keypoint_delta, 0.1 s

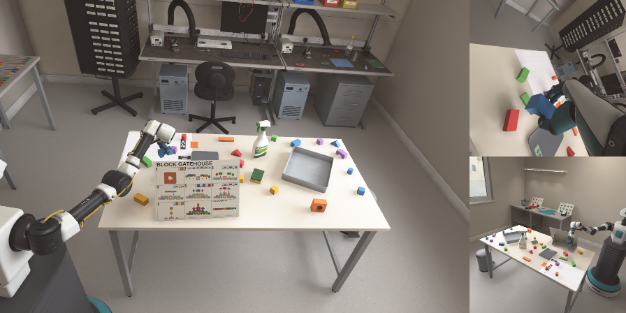R -265 1045 1273, 21 97 15, -57 0 82, 30, tips 15 23 124, 24 68 125, 6 68 125, -10 43 56, -22 42 51. Base. Camera 1256, 6 63 77, 100 -10 0

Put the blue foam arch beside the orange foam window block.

R501501501492500511508500487t501512497i500494499m500494498r500500499l500500500 B505464498
